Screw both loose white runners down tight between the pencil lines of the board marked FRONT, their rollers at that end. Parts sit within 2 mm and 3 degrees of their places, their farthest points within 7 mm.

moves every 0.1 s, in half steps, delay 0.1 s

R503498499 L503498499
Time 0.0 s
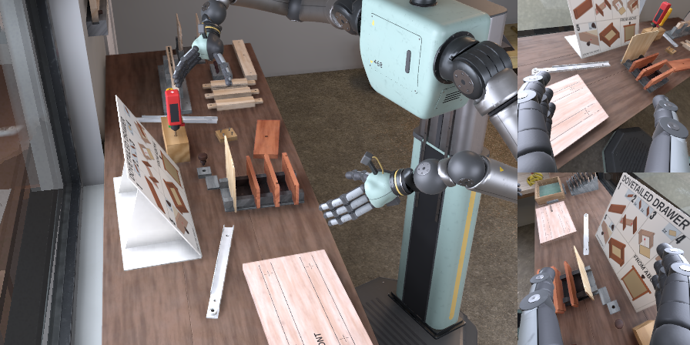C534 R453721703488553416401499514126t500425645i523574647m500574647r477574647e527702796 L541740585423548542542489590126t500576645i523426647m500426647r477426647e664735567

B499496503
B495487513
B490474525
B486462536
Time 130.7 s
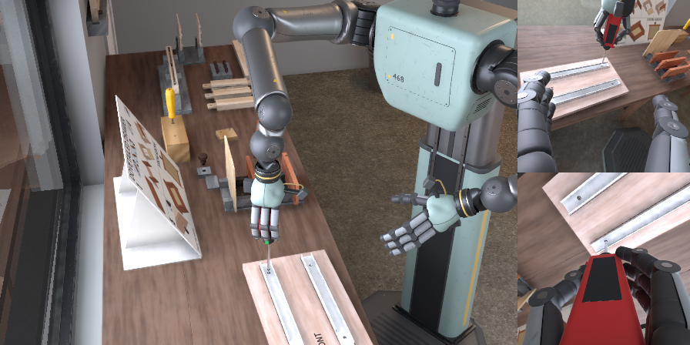C534 R497762584499600501477500403036t500475644i523524647m500529646r477528647e491662651 L569740559416547526523489597126t500576645i523426647m500426647r477426647e692735564

hold
hold
hold
hold
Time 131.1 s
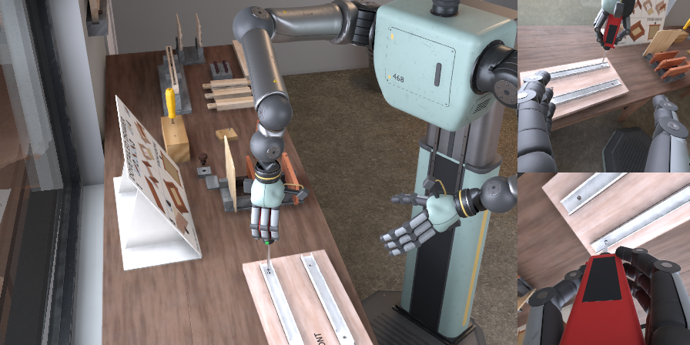C534 R497762584499600501478500403036t500475644i523524647m500529646r477528647e491662651 L568740559416547526523489597126t500576645i523426647m500426647r477426647e692735564

R500512504
hold
hold
R501514507
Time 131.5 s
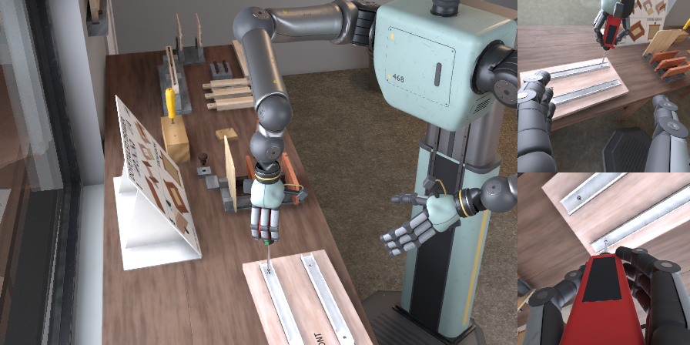C534 R497762584499600501478500403036t500475644i523524647m500529646r477528647e491662651 L569740559416547526523489597126t500576645i523426647m500426647r477426647e692735564

hold
R500514504
R500514504
hold
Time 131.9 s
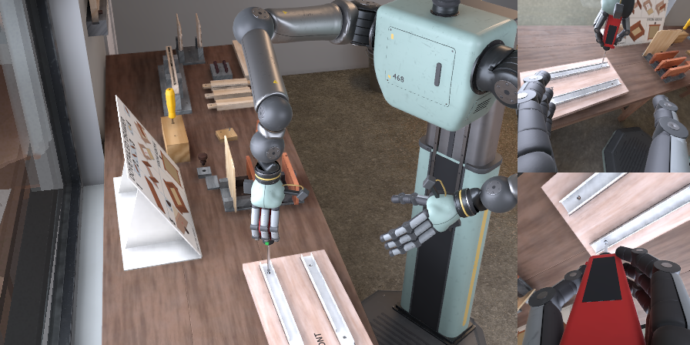C534 R497763584499600501478500403036t500475644i523524647m500529646r477527647e491662651 L569740559416547526523489597126t500576645i523426647m500426647r477426647e692735564

R501516507
hold
R499516506
R500516504
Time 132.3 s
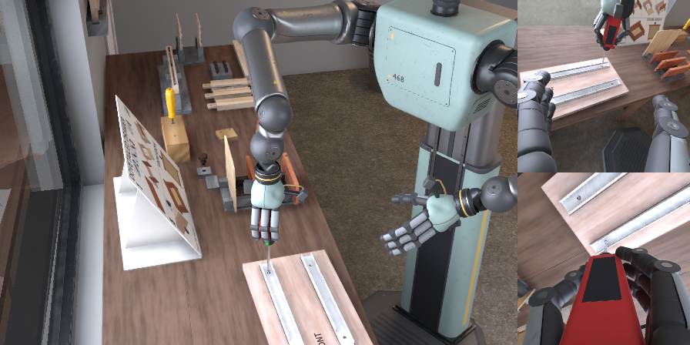C534 R497763584499600501478500402036t500475644i523524647m500529646r477528647e491662651 L569740559416547526523489597126t500576645i523426647m500426647r477426647e692735564

R502518505
hold
R501518507
R499518506
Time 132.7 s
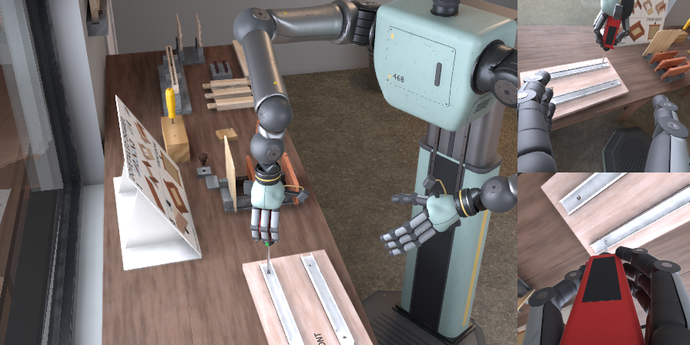C534 R497763584499600501478500402036t500475644i523524647m500529646r477528647e492662651 L569740559416547526523489597126t500576645i523426647m500426647r477426647e692735564

R499518506
hold
R501520507
hold
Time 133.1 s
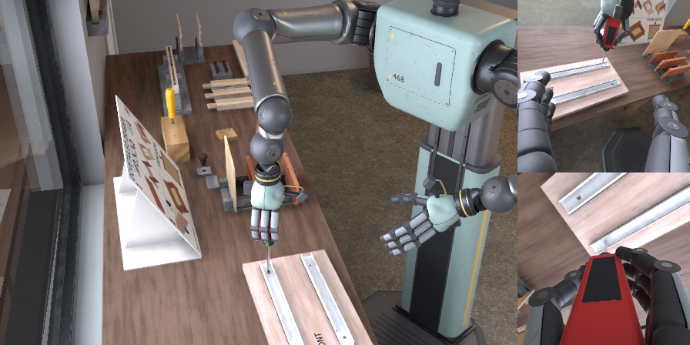C534 R497763584499600501478500402036t500475644i523524647m500529646r477528647e492663651 L569740559416547526523489597126t500576645i523426647m500426647r477426647e692735564

hold
R499520506
hold
R501520507
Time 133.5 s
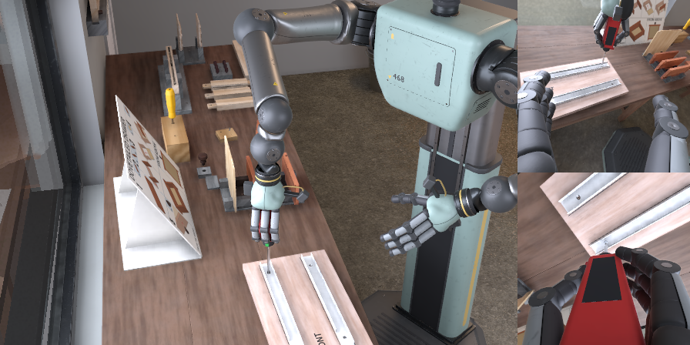C534 R497764584499600501478500402036t500475644i523524647m500529646r477528647e491663651 L569740559416547526523489597126t500576645i523426647m500426647r477426647e692735564

R501522507
hold
R499522506
hold
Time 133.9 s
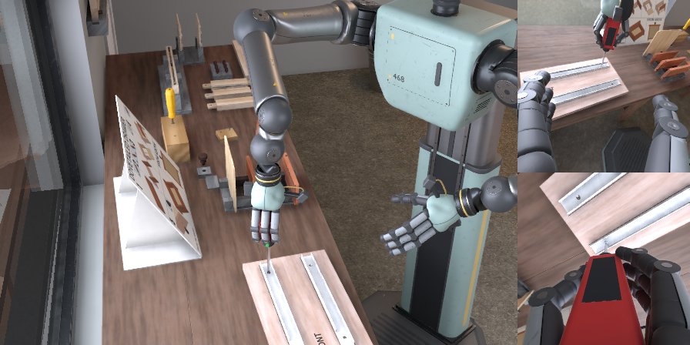C534 R497764584499600501478500402036t500475644i523524647m500529646r477528647e491663651 L569740559416547526523489597126t500576645i523426647m500426647r477426647e692735564

R499522506
hold
R501524507
hold
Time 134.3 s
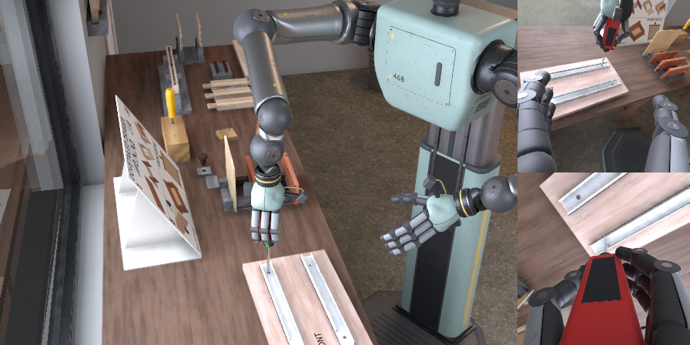C534 R497764584499600501479500402036t500475644i523523647m500529646r477528646e492663651 L569740559416547526523489597126t500576645i523426647m500426647r477426647e692735564

hold
R499526506
hold
R499526506
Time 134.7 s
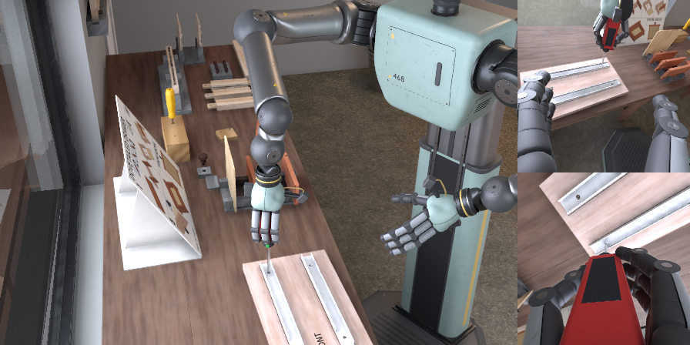C534 R497764584499600501479500402036t500475644i523523646m500529646r477528646e492663650 L569740559416547526523489597126t500576645i523426647m500426647r477426647e692735564

hold
R499528506
hold
R501528507
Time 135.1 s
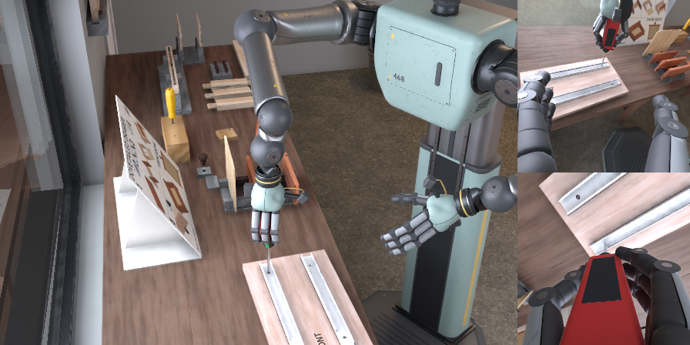C534 R497765583499600501479500402036t500475644i523523646m500529646r477528646e492664650 L569740559416547526523489597126t500576645i523426647m500426647r477426647e692735564

hold
R499528506
R499530506
hold
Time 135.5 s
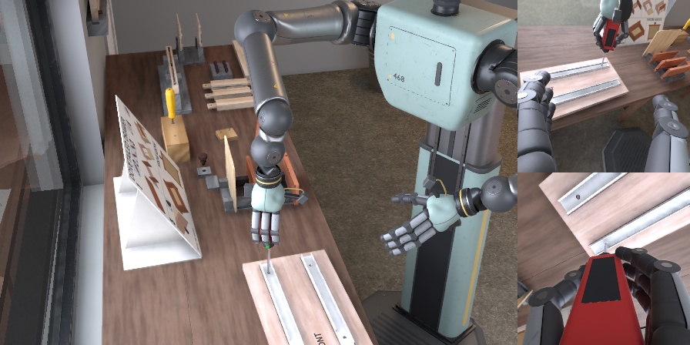C534 R497765583498600501479501402036t500475644i523523646m500529646r477528646e492664650 L569740559416547526523489597126t500576645i523426647m500426647r477426647e692735564

hold
hold
R499532506
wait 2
R500512509
R499490508
